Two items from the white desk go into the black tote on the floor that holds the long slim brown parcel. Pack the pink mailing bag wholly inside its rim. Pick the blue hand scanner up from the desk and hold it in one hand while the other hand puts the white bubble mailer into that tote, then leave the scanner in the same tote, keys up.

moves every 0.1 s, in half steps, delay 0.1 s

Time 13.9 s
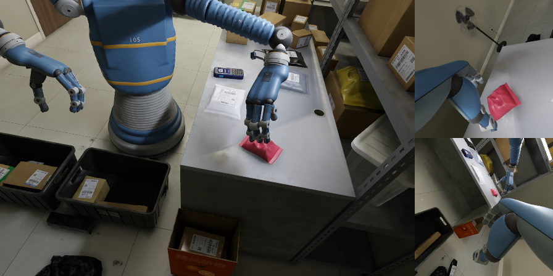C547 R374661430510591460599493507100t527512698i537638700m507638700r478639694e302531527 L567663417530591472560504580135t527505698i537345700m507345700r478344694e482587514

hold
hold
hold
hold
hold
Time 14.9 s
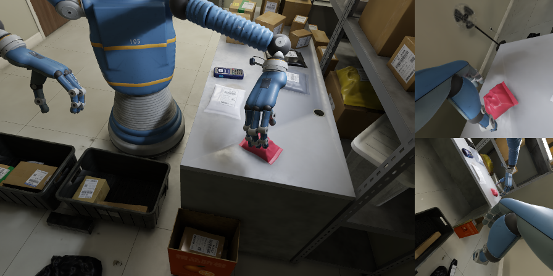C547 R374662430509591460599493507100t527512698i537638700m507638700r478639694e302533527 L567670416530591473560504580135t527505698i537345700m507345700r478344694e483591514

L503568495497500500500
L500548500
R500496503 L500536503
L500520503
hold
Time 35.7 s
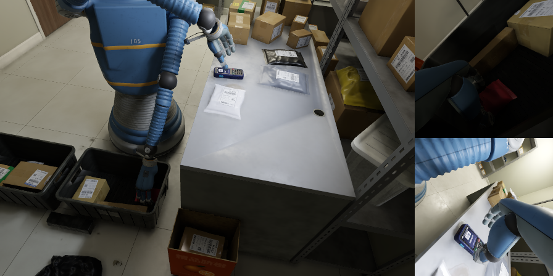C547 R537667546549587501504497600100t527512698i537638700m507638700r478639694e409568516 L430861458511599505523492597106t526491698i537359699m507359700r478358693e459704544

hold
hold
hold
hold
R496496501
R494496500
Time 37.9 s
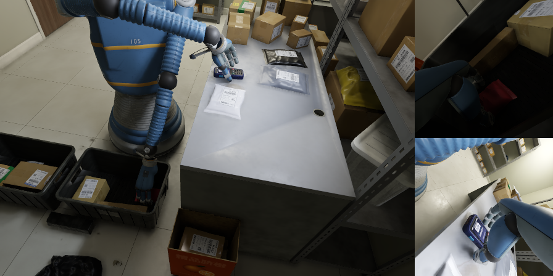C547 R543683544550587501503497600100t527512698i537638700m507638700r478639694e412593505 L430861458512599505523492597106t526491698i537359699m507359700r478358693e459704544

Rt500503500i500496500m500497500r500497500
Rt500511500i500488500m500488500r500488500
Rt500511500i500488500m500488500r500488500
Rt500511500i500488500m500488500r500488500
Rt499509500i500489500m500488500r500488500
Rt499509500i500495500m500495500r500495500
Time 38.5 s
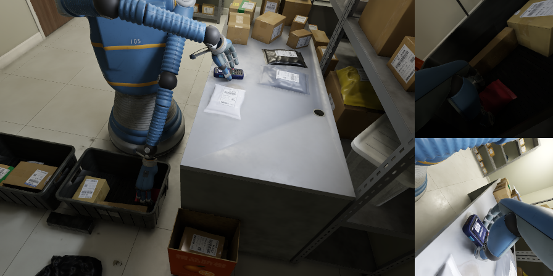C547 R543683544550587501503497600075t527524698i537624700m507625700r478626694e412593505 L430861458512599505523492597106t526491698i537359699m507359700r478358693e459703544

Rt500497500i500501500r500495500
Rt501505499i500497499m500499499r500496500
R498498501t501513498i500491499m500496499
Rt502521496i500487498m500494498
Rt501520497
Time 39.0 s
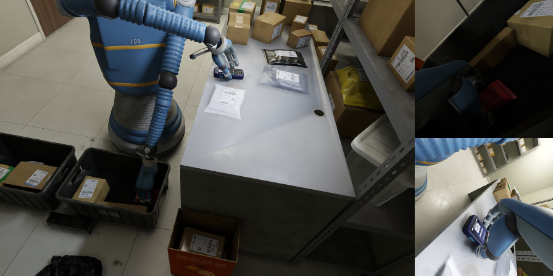C547 R543683544550587501503497600067t527527698i537620699m507620700r478616694e412593505 L430861458512599505523492597106t526491698i537359699m507359700r478358693e459703544

Rt501521497i500486498m500492499r500498500
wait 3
R494480502
R490460504t501520497i500487498
R481428503500502500500
R470406499t501519497m500493498
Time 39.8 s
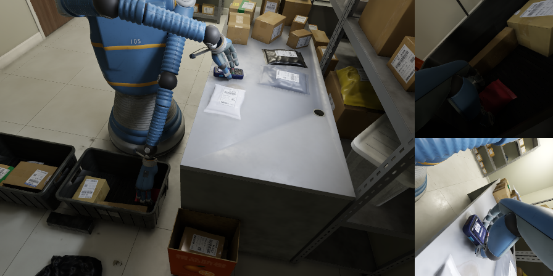C547 R543681544550587501503497600066t527528698i537620700m507619700r478614694e412591505 L430861458512599505523492597106t526491698i537359699m507359700r478358693e459703544

R450398485500506500500t501518497i499488498
R431408470500508503500
R412436447500514503500
R398464432501518504500
R391486423501520504500
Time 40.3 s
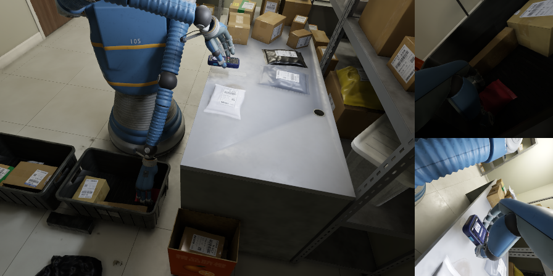C547 R532663540550587497509498600066t527528698i537620700m507619700r478614694e398576502 L430860458512599505523492597106t526491698i537359699m507359700r478358693e459703544

R388492420501520504500
R388494420501520504500
R388494420501522507500
R388494420501522507500
R391494420499520508500e399470487
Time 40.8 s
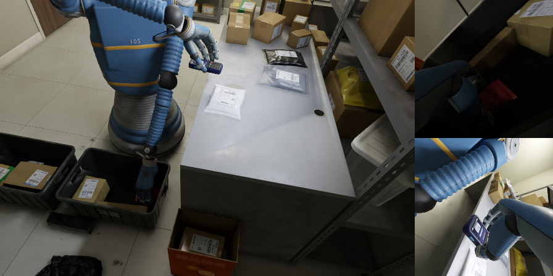C547 R508661522548587489525498597066t527528698i537620700m507619700r478614694e372566493 L430861458512599505523492597106t526491698i537359699m507359700r478358693e459703544

R391494420498520507500e400474492
R391496420499520508500e404476496
R389496419501522507500e402480500
R391496417500522506500e405482503
R392496419498522507500e407484506
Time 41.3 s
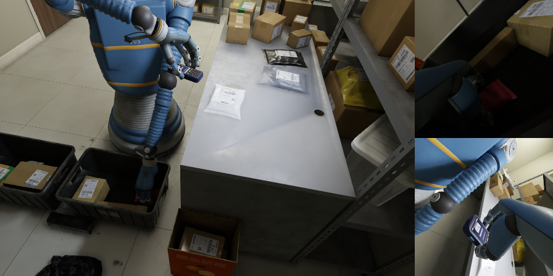C547 R484661504543589482541499591066t527528698i537620700m507619700r478614694e348560491 L430861458512599505523492597106t526491698i537359699m507359700r478358693e459704544

R392496419498522507500e412486508
R392498419499522508500e415488513 Le504502502
R392500419498522507500e417492514 L502490506
R393506423498522507500t500518497 L504478505
R396508426498522507500 L504462505
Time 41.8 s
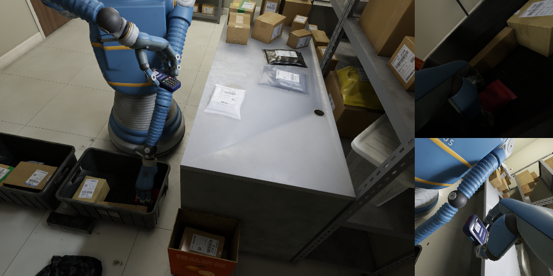C547 R459661486537590476555500583066t527528698i536620700m507619700r478614694e325557493 L430861458512599505523492597106t526491698i537359699m507359700r478358693e459704544

R404512432498522507500 L501436502e555414417
R412514436498520507500 L500418506
R416518440498520507500 L501400504
R408524437498520507500 L502386506
R400532433500522506500 L507374505
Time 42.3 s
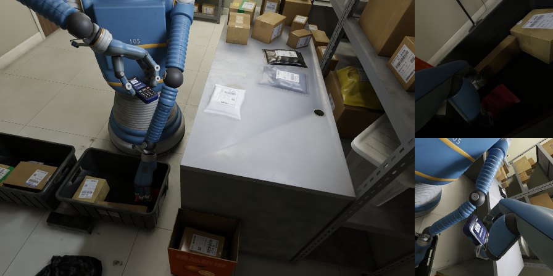C547 R438664470531590470567501574066t527528698i536620700m507619700r478613694e308557497 L429848457512599502522495597106t526491698i537359699m507359700r478358693e470686528

R393540432500524506500 L507366505e539364435
R394546433498524504500 L507364505
R397552439498524504500 L505366506
R399560442498524504500 L505366503507502499500
R400568446500524503500 L508366503504504499500
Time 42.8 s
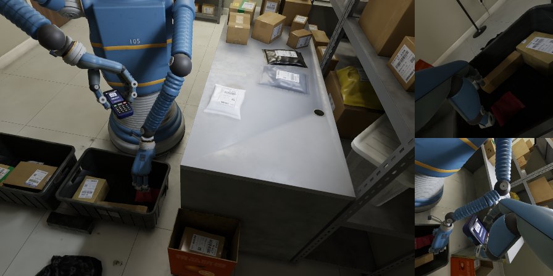C547 R415674455524591465579503561066t527528698i536620700m507619700r478613694e293562501 L429819457511599502523495597106t526491698i537359699m507359700r478358693e481657514

R404574448500524503500 L510364502503506500500e524372479
R407582454500524503500 L514364504502508499500e528374486
R411588458500522503500 L517364504499512498500e534376494
R416594464500522503500 L520366504496518498500e541380501
R419600467498522501500e471556488 L524366503493520498500
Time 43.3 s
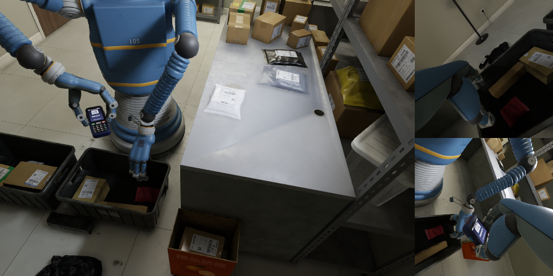C547 R394692443517591463589502546066t527528698i536620700m507619700r478613694e281571501 L431790457511599500527497596106t526491698i537359699m507359700r478358693e489630509

R424606473498522501500 L527366503493522501500
R427608476498520501500 L524364503493522501500
R429608479499518498500 L525366502492522499500
R430612481499518498500 L524368503492522499500e547390533
R430612481499520498500t499519497m501493498 L527366503492522499500e553396539
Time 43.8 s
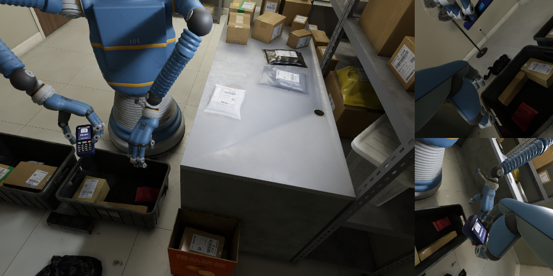C547 R376715437511591461595502532066t527528698i536620700m507619700r478613694e273584500 L435761457510599489542506590106t526491698i537359699m507359700r478358693e502605513

R430610481499520498500 L527364503492522499500e556398546
R432610480499520498500 L527364503492522499500e553402552
R430610481499518498500 L525366502492522499500
R433606481499518498500 L525366502492522499500
R439594482499516498500 L527366500490522501500
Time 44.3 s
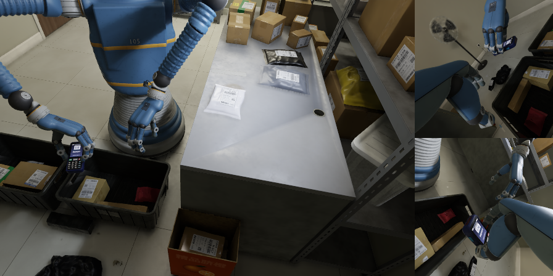C547 R361741432507592460598500517066t526528698i537620700m507619700r478613694e265604500 L440732457507597479557514581106t526491698i537359699m507359700r478358693e515583524

R451572487499514498500 L527366503490522501500
R468548491499510498500 L528366502490522501500
R485522498 L530366503490522501500e557434581
Rt501518498 L535366504490522501500e562444584
L545370509489526499500e572456589
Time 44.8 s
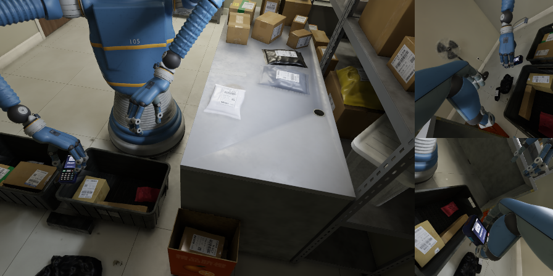C547 R351758429504592460600499508066t526528698i537620700m507619700r478613694e260619502 L445703456502595469570521568106t526491698i537359699m507359700r478358693e528564541

L557374514490528498500e580468595
L574386521492532497500
L589398526495534497500
L604414531496536495500
L614432536499536493500
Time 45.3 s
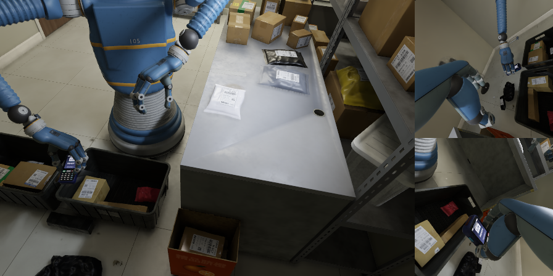C547 R351758429504591460600499508066t526527698i537619700m507619700r478613694e260619502 L457676459496592462584524549106t526491698i537359699m507359700r478358693e547558564

L623452541501536492500
L629468544502534490500
L631484547504534489500
L630496549505532488500
L630504549507532486500
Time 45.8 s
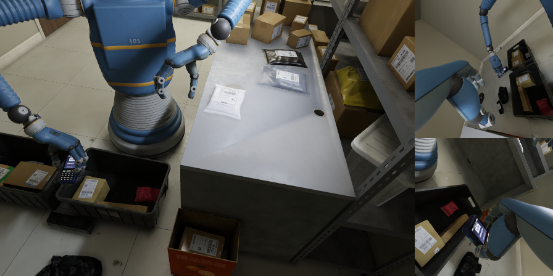C547 R351758429504591460600499508066t526527698i537619700m507619700r478613694e260619502 L482666467490592462595520523106t526491698i537359699m507359700r478358693e567568584

L630506549507532486500
Rt502518497m500493498 L630506549508532488500
L628508550507532486500
L628508550507530486500
L626508550508530485500
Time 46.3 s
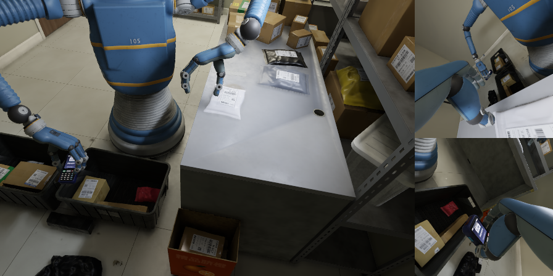C547 R351758429504591460600499508066t527528698i537620700m507619700r478613694e259620502 L510667478488594467599512498106t526491698i537359699m507359700r478358693e575578594

L623506547508530485500
L611506542507528486500
L588506534506522489500
L559502525505514490500
L532500515
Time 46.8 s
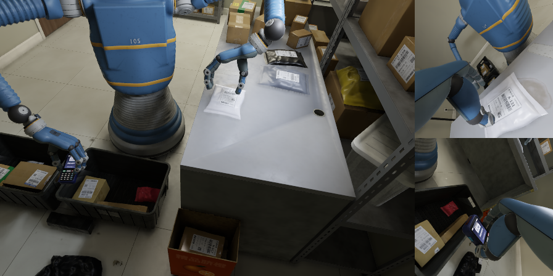C547 R351758429504591460600499508066t527527698i537620700m507619700r478613694e259620502 L535669488488595471597505476106t526491698i537359699m507359700r478358693e578582596

hold
hold
hold
L500498503502500499500
hold
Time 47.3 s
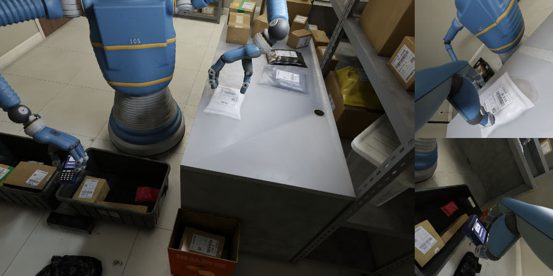C547 R351758429504591460600499508066t527527698i537620700m507619700r478613694e259619502 L539669489490596473596503473106t526491698i537359699m507359700r478358693e577581596

R501494502
hold
R503494500
hold
hold
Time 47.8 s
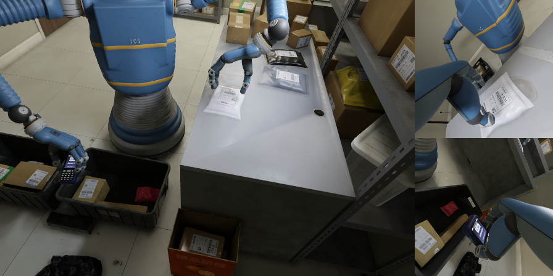C547 R351757429504591460600499508066t527527698i537620700m507619700r478613694e260619502 L539670489490596474596503473106t526491698i537359699m507359700r478358693e577581595

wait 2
Lt500504500i500494499m500498500
Lt500521499i500478494m500486497r500493499
Lt500540491i500464487m500469491r500479495
Lt503549479i500454478m500457483r500460486
Lt504534480i500468483m500462481r500458482
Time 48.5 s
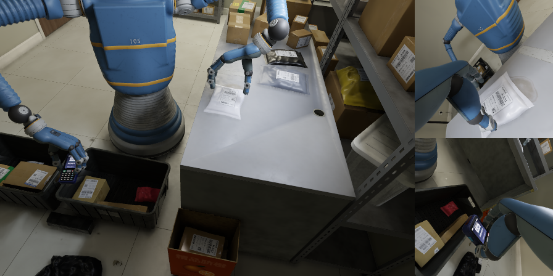C547 R351757429504591460600499508066t527527698i537620700m507619700r478613694e260619502 L539670489490596474596503473148t526513696i537337693m507343696r478349692e577581595

Lt498520484i500482489r500464481
Lt497507492i500491494m500486491
Lt498502497i500495496m500492495r500491493
Lt500501498
Lt500501498
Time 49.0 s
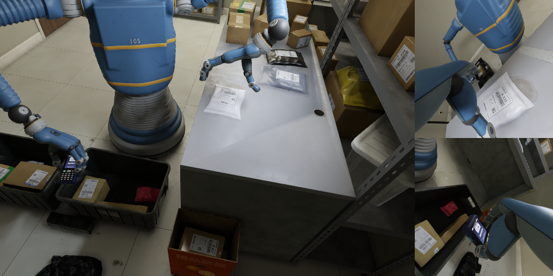C547 R351757429504591460600499508066t527527698i537620700m507619700r478613694e260619502 L539670489490596474596503473154t527551674i537300673m507301675r478299669e577581595

hold
Lt500498501i500502502m500502502r500501502
L499504498t500493507i500510510m500510510r500510510
L497516497t500488511i500512512m500512512r500512512
L495534494t500489509i500513511m500512511r500513511
L495550491500498500500t500495504i500506505m500506505r500505505
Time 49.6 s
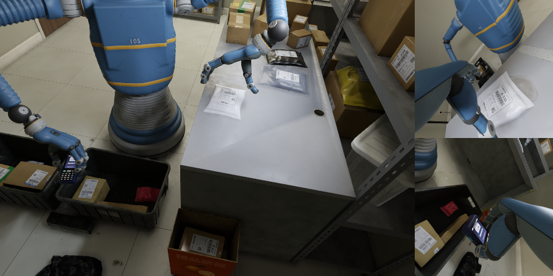C547 R351757429504591460600499508066t527527698i537620700m507619700r478613694e260619502 L539671489490596474596502473154t526543681i537310683m507310684r478309678e577581595

L495554491i500504503m500504503r500504503
L496548495
L497536500t500499500i500501501
L500528503t500498500
L500518503t500498501
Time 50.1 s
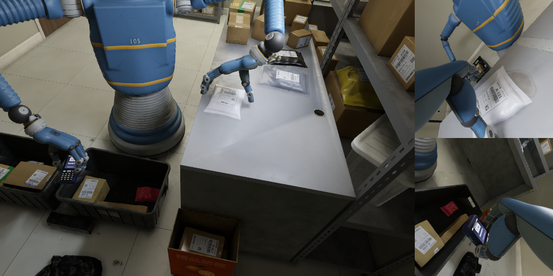C547 R351757428504591460600499508066t527527698i537620700m507619700r478613694e260619502 L538682487491596474596503474154t526538684i537316687m507315689r478314682e577584591

Lt500498501i500502501m500501500
L500500503t500498501i501500500m500500499
Li500499500m500499500
Li500499499m500499500
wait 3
L497496500
hold
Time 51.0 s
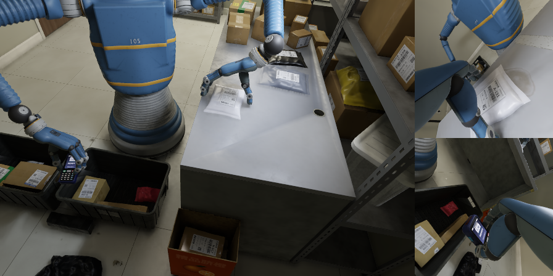C547 R351757429504591460600499508066t527527698i537620700m507619700r478613694e260619502 L538684487490596474597503474154t526534685i537316687m507315688r478314682e578586591

hold
hold
Lt500499501i500501501m500502502r500501501
Lt500490507i500509507m500511507r500510507
Lt500488508i500512508m500513508r500512508
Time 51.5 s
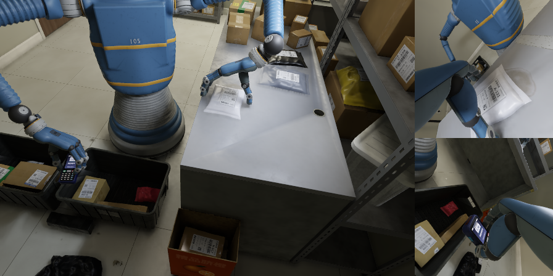C547 R351757429504591460600499508066t527527698i537620700m507619700r478613694e260619502 L538684487490596474597502474154t526534686i537316688m507316690r478315683e578585590

Li500513508m500513507r500512508
Lt500494503i500513506m500512504r500511505
Lt500490505i500512505m500511503r500512503
Li500510503m500509502r500511501
Lt500490503i500509501m500512501r500513500
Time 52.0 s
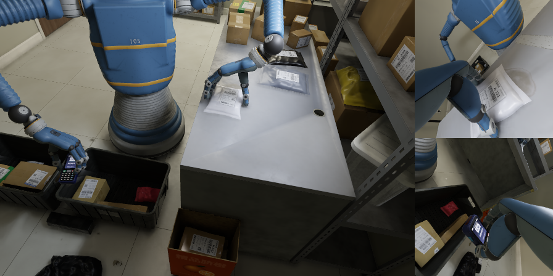C547 R351757429504591460600499508066t527527698i537620700m507619700r478613694e260619502 L538684487490596474597502474154t526518696i537337699m507337699r478336693e578585590

Lt500491501i500512500m500512500r500512500
L500498503t500493501i500511500m500511500r500513500
Lt500487500i500512500m500512500r500513500
Lt500487500i500512500m500512500r500513500
Lt500491500i500513500m500512499r500513500
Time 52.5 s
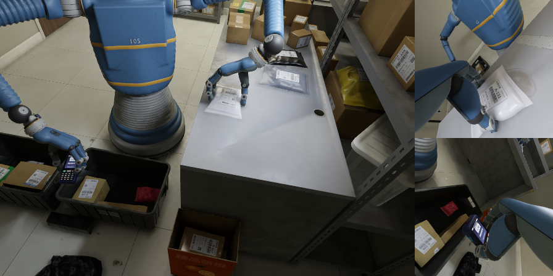C547 R351757429504591460600499508066t527527698i537620700m507619700r478613694e260619502 L537684487490596474597503474127t526506698i537351699m507354700r478357693e578585591

Lt501503501i500513501m500512500r500512500
Li500514501m500512500r500512500
R500496503 Li501513500m500512500r500505500
Lt500497501i501511500m500512500r500505500
Lt500497501i501511500m500511500r500504500
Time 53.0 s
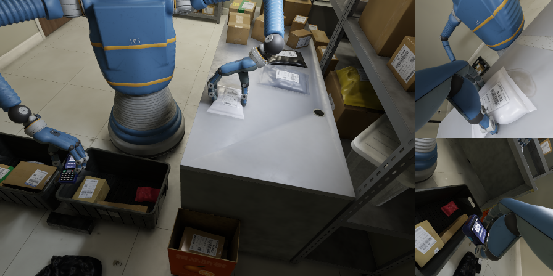C547 R351758429504591460600499508066t527527698i537620700m507619700r478613694e260619502 L537684487490596474596503474119t527511697i537364700m507369700r478374693e578586590

Li500512500m500501500
Lt500497501i500512500
Lt500490502i500502500m500504499r500499500
Lt500480503i500505499m500509498
Lt500471504i500510499m500511498
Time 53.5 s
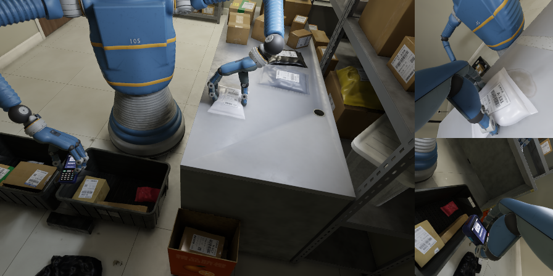C547 R351758429504591460600499508066t527527698i537620700m507619700r478613694e260619502 L537684487489596474596504474114t526511698i536369700m507372700r478377693e578586590

Lt501473503i500513499m500510498
Lt501477502i500512499m500509499r500502500
Lt502480501i500510499m500508499r500503500
Li501509499m500508499r500504500
Lt502483500i501509499m500508499r500503500
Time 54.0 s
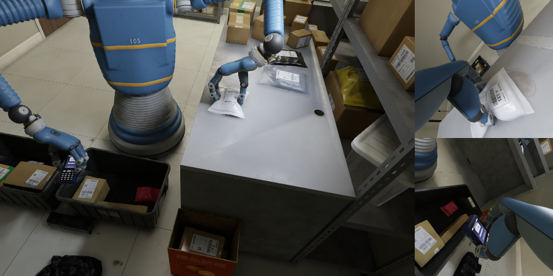C547 R351758429504591460600499508066t527527698i537620700m507619700r478613694e260619502 L538683487491596474597502474087t525492700i536378699m507381699r478379693e578585591

Lt502484499i500508499m500507499r500504500
Lt502485498i500508499m500507499r500505500
Lt502485498i500510499m500509499r500508500
Lt502481497i500515499m500515499r500513500
Lt502488498m500514500r500515500
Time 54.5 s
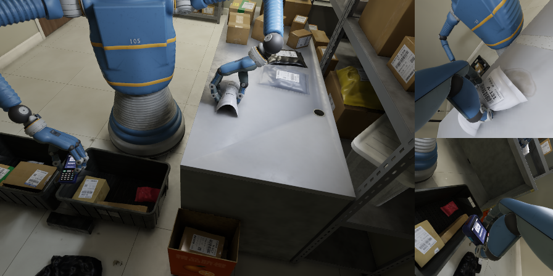C547 R351758429504591460600499508066t527527698i537620700m507619700r478613694e260619502 L538684487491596473597502474059t526476699i537390698m507392698r478387694e578585591

Lt501495499i500509500m500511500r500514500
Li500506501m500509501r500511500
Lt500501500r500508500
Lt500499500i501505500m500506500r500507500
Lt500497500i501506500m500506499r500506500
